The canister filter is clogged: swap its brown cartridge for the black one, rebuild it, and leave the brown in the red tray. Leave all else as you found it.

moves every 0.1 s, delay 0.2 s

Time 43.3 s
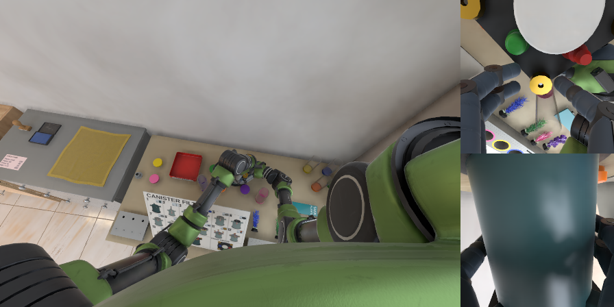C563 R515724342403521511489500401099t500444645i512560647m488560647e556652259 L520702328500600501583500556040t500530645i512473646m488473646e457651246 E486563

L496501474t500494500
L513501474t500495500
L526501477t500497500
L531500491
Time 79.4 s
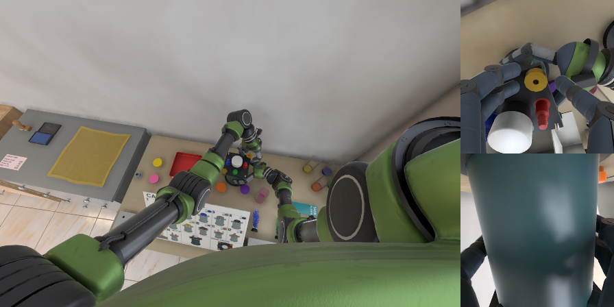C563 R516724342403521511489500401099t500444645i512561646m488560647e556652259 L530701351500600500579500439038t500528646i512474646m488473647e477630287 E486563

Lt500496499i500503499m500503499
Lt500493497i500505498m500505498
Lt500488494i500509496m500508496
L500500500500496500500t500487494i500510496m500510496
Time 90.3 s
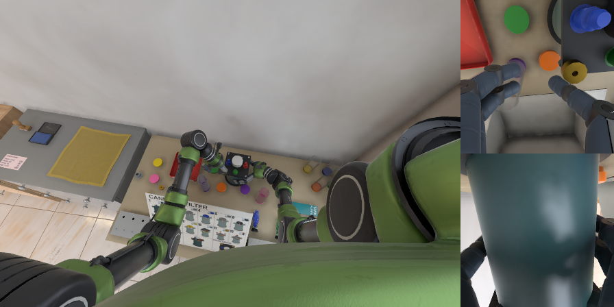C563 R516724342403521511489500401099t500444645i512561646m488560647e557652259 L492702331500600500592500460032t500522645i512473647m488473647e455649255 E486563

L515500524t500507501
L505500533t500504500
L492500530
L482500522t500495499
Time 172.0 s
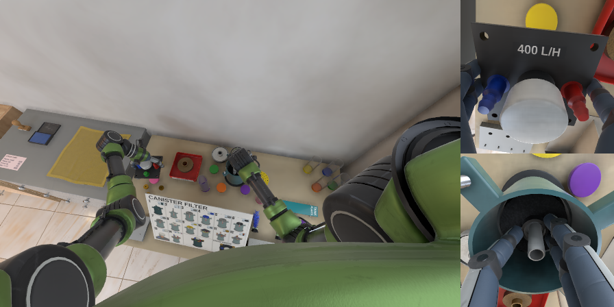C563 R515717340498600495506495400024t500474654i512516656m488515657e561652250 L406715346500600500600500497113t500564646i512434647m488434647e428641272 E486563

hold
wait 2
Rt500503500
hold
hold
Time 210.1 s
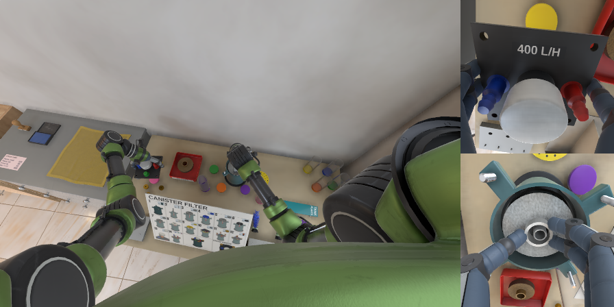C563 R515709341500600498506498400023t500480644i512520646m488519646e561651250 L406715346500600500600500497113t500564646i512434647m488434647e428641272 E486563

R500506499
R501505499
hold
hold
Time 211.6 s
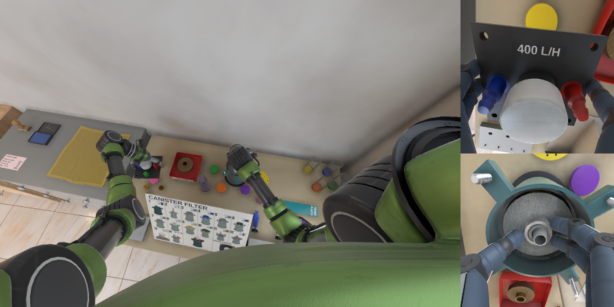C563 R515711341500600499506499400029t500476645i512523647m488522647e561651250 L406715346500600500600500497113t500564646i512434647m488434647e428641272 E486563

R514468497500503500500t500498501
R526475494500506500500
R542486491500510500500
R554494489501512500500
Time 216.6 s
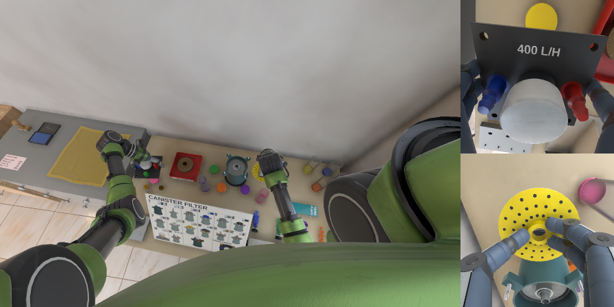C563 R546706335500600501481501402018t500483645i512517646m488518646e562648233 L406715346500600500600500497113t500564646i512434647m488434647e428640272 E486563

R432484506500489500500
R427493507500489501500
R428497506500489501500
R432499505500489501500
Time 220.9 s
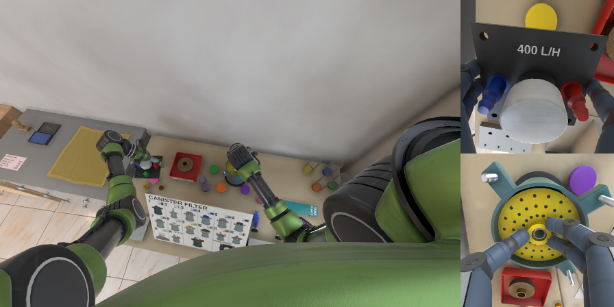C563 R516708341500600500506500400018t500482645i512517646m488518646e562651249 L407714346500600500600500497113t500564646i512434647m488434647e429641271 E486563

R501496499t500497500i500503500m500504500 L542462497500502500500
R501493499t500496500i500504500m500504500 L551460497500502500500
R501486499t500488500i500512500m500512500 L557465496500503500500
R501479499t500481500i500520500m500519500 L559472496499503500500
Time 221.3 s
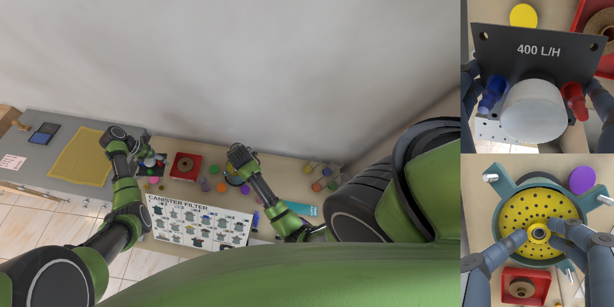C563 R516707341500600500506500400024t500479645i512520646m488521646e562651249 L415706345500600500600500496113t500564646i512434647m488434647e433643268 E486563

R501478499t500475500i500525500m500525500 L560482496499503499500
R501480500501500500500t500473500i500527500m500527500 L560490496499503499500
R505482501503502498500t500472500i500528500m500528500 L561496496500503499500
R511481504507505497500t500473500i500527500m500527500 L561498496500503500500
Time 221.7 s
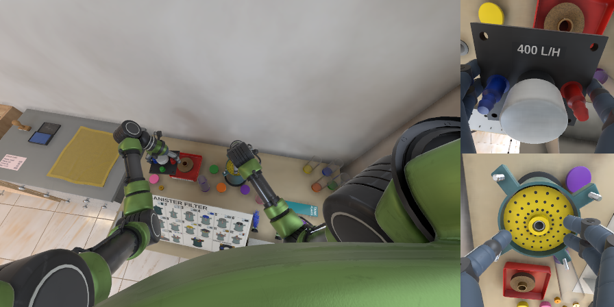C563 R515701341500600500506500400067t500457646i512541647m488542647e561651250 L434698344499600499600501492113t500564646i512434647m488434647e439646263 E486563

R525476507514509494500t500483500i500516500m500519499 L561498496500503500500
R539474511522511492500t500490499i500511499 L561498496500503500500
R551487516529508492500 L561498496
R557507520533502494500t500498500 L561498496500503500500
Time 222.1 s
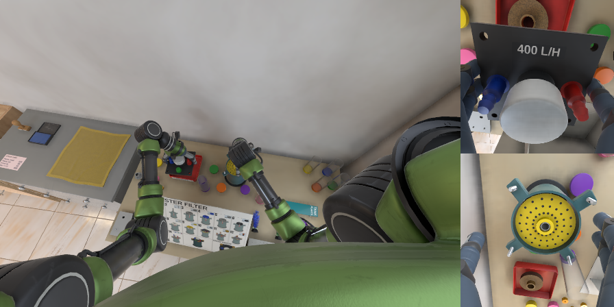C563 R522694343506599512499512401126t500427646i512571647m488573647e563651246 L455697343499600499599501489113t500564646i512434647m488434647e446648259 E486563

R552530525533494498500 L560498496
R542547528531487503500 L560498496500503499500
R527557527525481512500 L560498497500503499500
R515558524519478519500 L559498497500503499500
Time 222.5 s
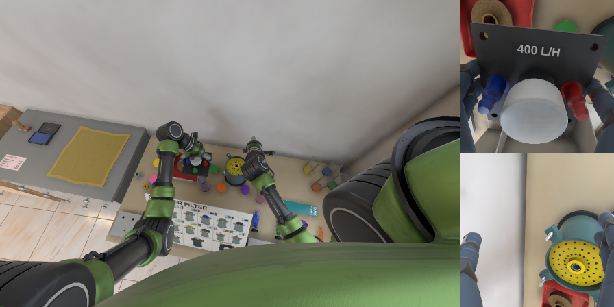C563 R538699353510589545501545411126t500425646i512574646m488574646e567648233 L474697342499600499599501486113t500564646i512434647m488434647e451648259 E486563

R507549515511479525500 L556498497500503500500
R503537508505482528500 L552499496
R502525498498485531500 L551498496500502500500
R502516490493488534500 L553498496500503499500
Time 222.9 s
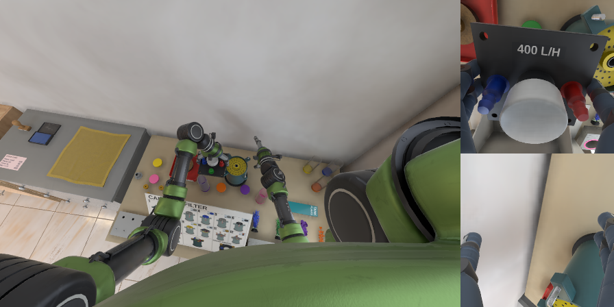C563 R542713360484579559507561421126t500425646i512574646m488574646e559648232 L490697341499600499599501483113t500564646i512434647m488434647e454648260 E486563

R503506484490491536500 L552498496
R503498480488494537500 L547498496500503499500
R503494475486496537500 L537497497
R503492472485498537500 L526498497
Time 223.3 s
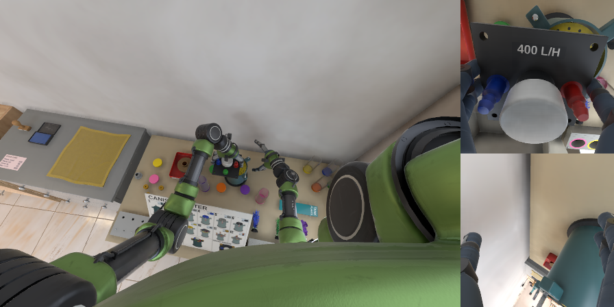C563 R541718356445568549493555417126t500425646i512574646m488574646e551650240 L508698339499600499598501480113t500564646i512434647m488434647e460646263 E486563

R502494470484499536500 L516498498
R501498469482498535500
R499502472481495533500
R498505475480490529500
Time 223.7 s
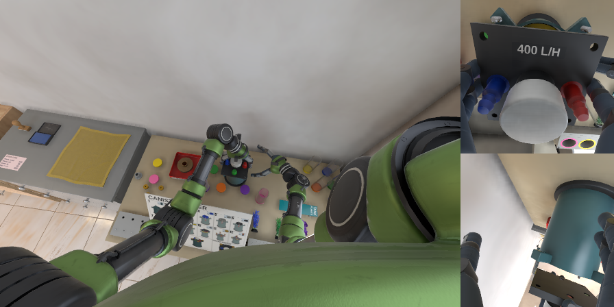C563 R542716347421548539476534409126t500425646i512574646m488574646e549651243 L515697339499600499598501479113t500564646i512434647m488434647e463645264 E486563

R497506480482487523500
R497505484484486517500
R498503488488488512500
R498502492491491508500
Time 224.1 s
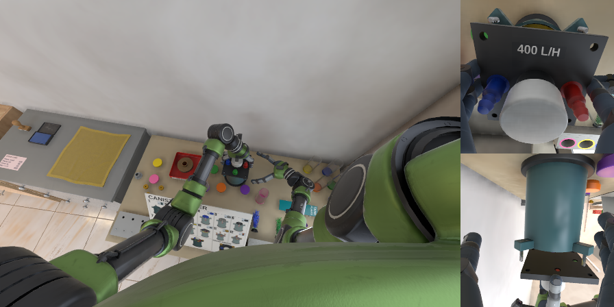C563 R541717341408530524479512403126t500425646i512574646m488574646e551651250 L515697339499600499598500479113t500564646i512434647m488434647e463645265 E486563

R498501494495494504500
R499500497
hold
hold
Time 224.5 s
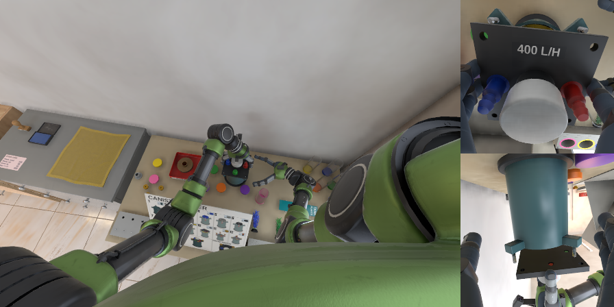C563 R540718338403523511488500401126t500425646i512574646m488574646e555652257 L515697339499600499598500479113t500564646i512434647m488434647e463645264 E486563

R500499499500500500500
hold
hold
hold
R498499499 L498498498
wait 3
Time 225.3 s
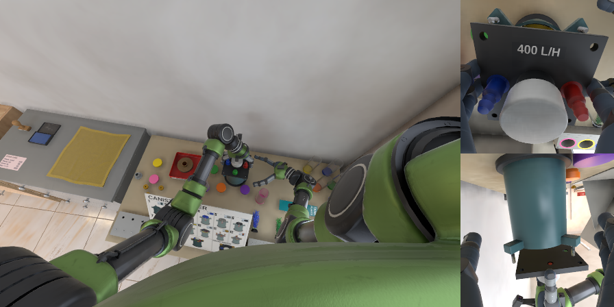C563 R540718338403523511489500401126t500425646i512574646m488574646e555652257 L515697339499600499598500479113t500564646i512434647m488434647e463645264 E486563

hold
L499498500
L500499502
L500500504500499501500
L501500505
L501501505
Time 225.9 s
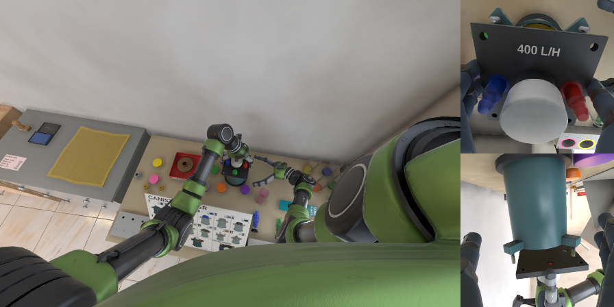C563 R540718338403523511489500401126t500425646i512574646m488574646e555652257 L515698339499600499598500479113t500564646i512434647m488434647e463645264 E486563

L501501505
L500502504
R499499498 L499503502
L499504500
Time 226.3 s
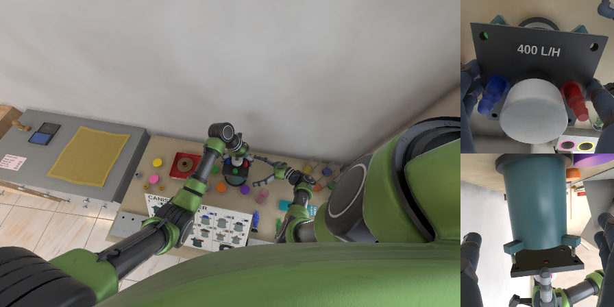C563 R540718338403523511489500401126t500425646i512574646m488574646e555652257 L515698341498600499598501480113t500564646i512434647m488434647e464644266 E486563

L499505499
R499499499 L500505498
L500505498
L500505498
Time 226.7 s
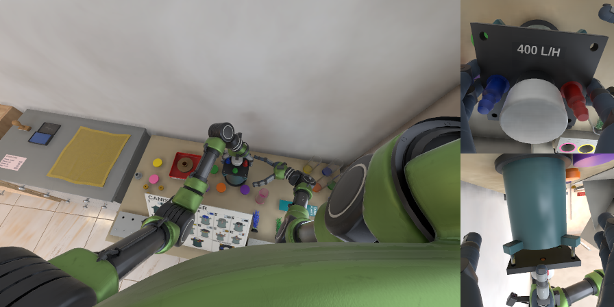C563 R540718338403523511489500401126t500425646i512574646m488574646e555652256 L515700342498600499598501480113t500564646i512434647m488434647e464644267 E486563

L499506499
L499506499
L499506499
L499506499
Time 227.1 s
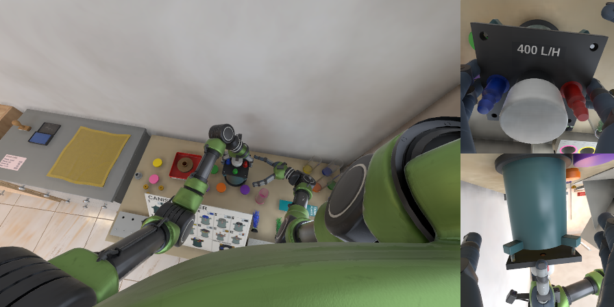C563 R539718338403523511489500401126t500425646i512574646m488574646e555652256 L516703342498600499598501480113t500564646i512434647m488434647e464644267 E486563

L499505498
L499504498
hold
hold
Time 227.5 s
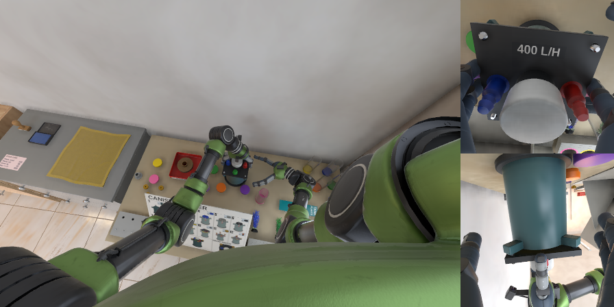C563 R539718338403523511489500401126t500425646i512574646m488574646e555652257 L515705342498600499598501480113t500564646i512434647m488434647e464644267 E486563

L500499499
hold
hold
R494503499 Lt500468502i500525503m500525503
R488506500 Lt500491502i500507502m500507502
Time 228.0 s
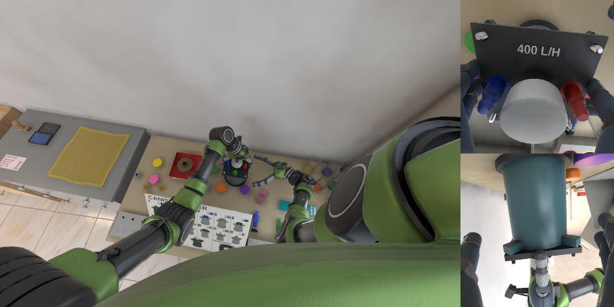C563 R540718338403523511489500401126t500425646i512574646m488574646e555652257 L516706342498600499598501480113t500564646i512434647m488434647e464644267 E486563

R481505501 Lt500501500i500499500m500499500
R478502501 L499496499t500502500i500498500m500498500
R479501501 L499492499t500503500i500497500m500497500
R479501500 L499487498t500505500i500496500m500496500
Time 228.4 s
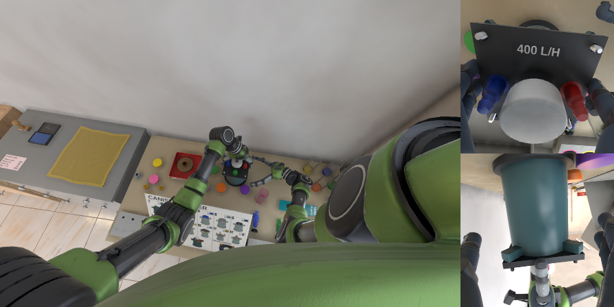C563 R535720338403523511489500401126t500425646i512574646m488574646e555652256 L516706342499600499598501480118t500566646i512431647m488431646e464644267 E486563

R473504501 L499479498t500509500i500496500m500496500
R464507502 L499473498t500507500
R460509502 L499472499t500503500
R462508502 L499478499
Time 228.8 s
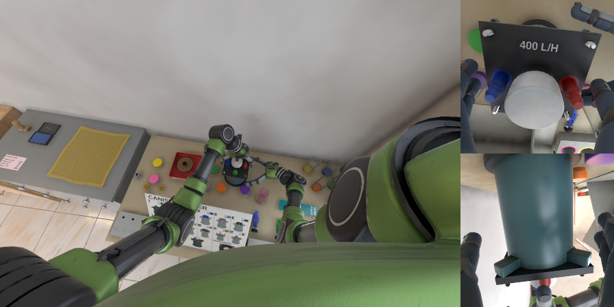C563 R527721339403523511489500401126t500425646i512574646m488574646e555652255 L516700342498600499598501480126t500575646i512426646m488426646e464644267 E486563

R470506501 L499486499
R479504501
R488502500
hold
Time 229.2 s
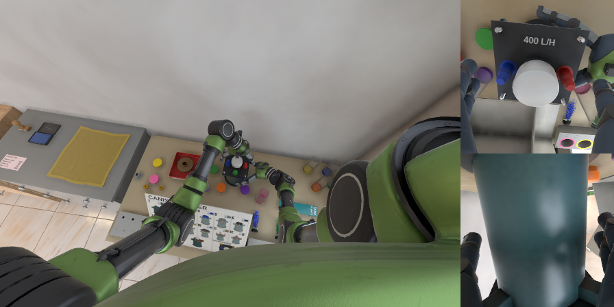C563 R517723340403523511489500401126t500425646i512574646m488574646e555652255 L516695342498600499598501480126t500575646i512426646m488426646e464644267 E486563

hold
hold
R499500499t500504500i500495500m500495500 L496493498t500496500i500505501m500505501
Rt500512500i500487500m500488500 L491487496500499500500t500488500i500512501m500513501
Ri500488500m500488500 L478482493500497500500i500512500m500513500
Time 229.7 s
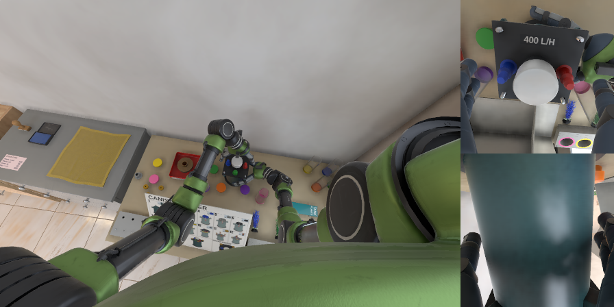C563 R515724340403523511489500401126t500425646i512574646m488574646e555652255 L515695342498600499598501480126t500575646i512426646m488426646e464644267 E486563

Rt500510500i500489500m500489500 L464482490500496500500t500490499i500510499m500511499
Rt500510500i500488500m500489500 L449486487500494499500t500490499i500509499m500510499
Rt500511500i500499500m500499500 L438492484501493499500t500489500i500511500m500512500
R500500499t500506501i500495501m500495501 L430497482501493500500t500488500i500512500m500513500
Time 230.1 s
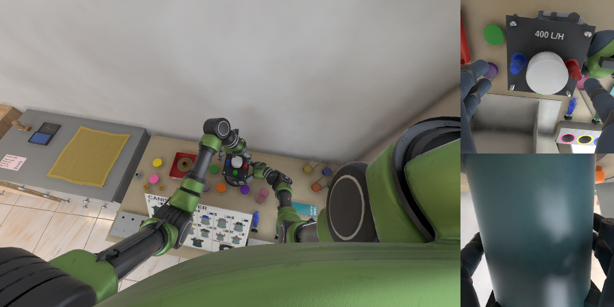C563 R515724340403523511489500401107t500437646i512561647m488561647e555652255 L510690341498600499598501482106t500562646i512439647m488440647e461645265 E486563

R500501499t500523502i500481502m500481502 L428499480500493500500t500488500i500512500m500513500
Rt500538498i500466500m500467500 L427499480500492500500t500488500i500512500m500512500
R501502499t500543496i500464499m500464499 L428499480500492500500t500488500i500512500m500512500
R501504499t500544495i500462498m500463498 L427500481500492501500t500488500i500512500m500512500
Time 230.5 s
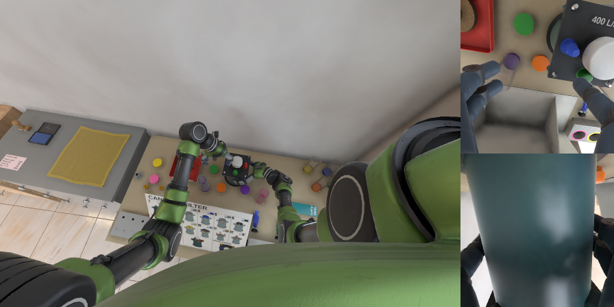C563 R515724341403523511489500401102t500441646i512560647m488559647e556652255 L490688336500600499599500490078t500549646i512453647m488455646e454649255 E486563

R501506498m500462498 L427501481500492501500t500488500i500512500m500512500
R502508498i500461498 L428503481500492501500t500488500i500512500m500510500
R502510498 L428506481500492501500t500490498i500508499m500507499
R502510498t500543495i500463498m500463498 L431516482500493501500t500497500i500503500m500502500
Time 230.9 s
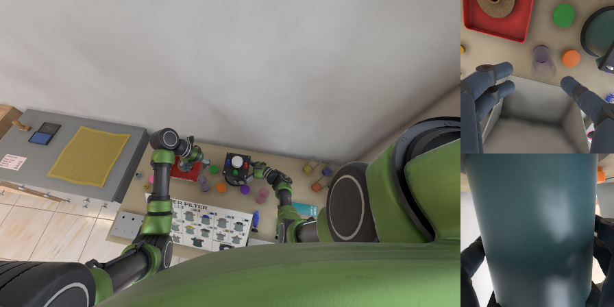C563 R516724341403522510489500401099t500443646i512559647m488559647e556652257 L467689331500600500600500498050t500534646i512467647m488469647e449651247 E486563

L434526484500493501500t500492498i500506499m500506499
L439538485500493501500t500482494i500515496m500514496
R502510497 L443546487500494501500t500497500i500503500m500503500
L446550487500494500500t500507502i500496501m500496501
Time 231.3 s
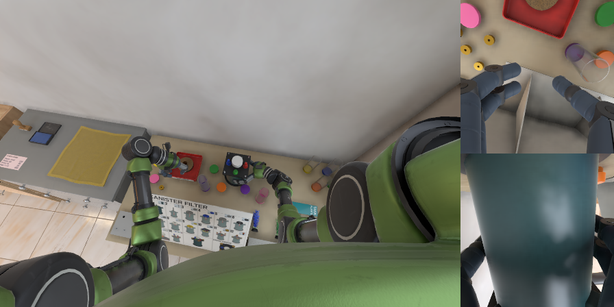C563 R516724342403521511489500401099t500443645i512560646m488559647e557652259 L442694326500600500600500508030t500523644i512476646m488477646e447652242 E486563

R502510497 L447552488500494500500
L447551487500494501500m500495501
L446549487500494501500
L446545486500494501500
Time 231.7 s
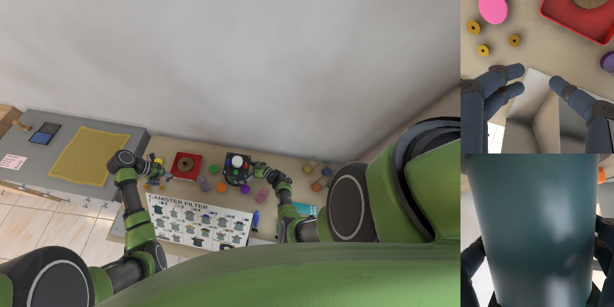C563 R516724342403521511489500401099t500443645i512560646m488559647e557652259 L427708322501600500599499514030t500524645i512477646m488477646e445652242 E486563

L447539487500494501500
L457530489
L468521492500497501500
L482512496
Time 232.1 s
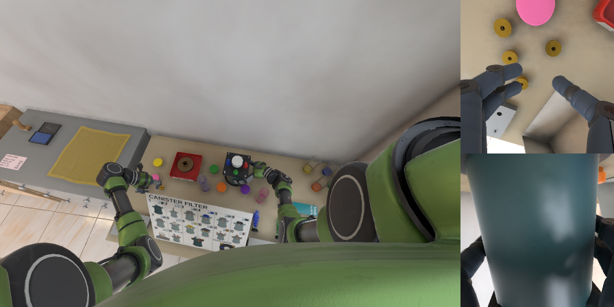C563 R516724342403521511489500401099t500443645i512560646m488559647e557652259 L407724318501600500598499521034t500526645i512475646m488475646e439650247 E486563

hold
hold
hold
hold
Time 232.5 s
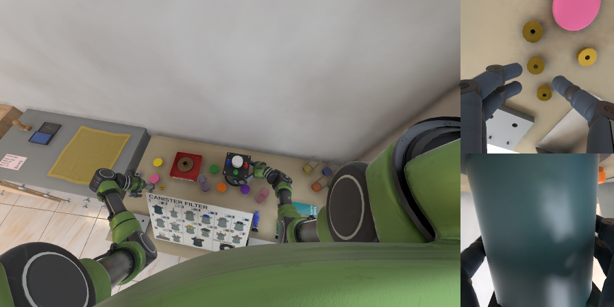C563 R516724342403521511489500401099t500443645i512560646m488559647e557652259 L401728316501600500597499523034t500526645i512475646m488475646e437650248 E486563

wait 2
L503499502
hold
L503500502
L502500502
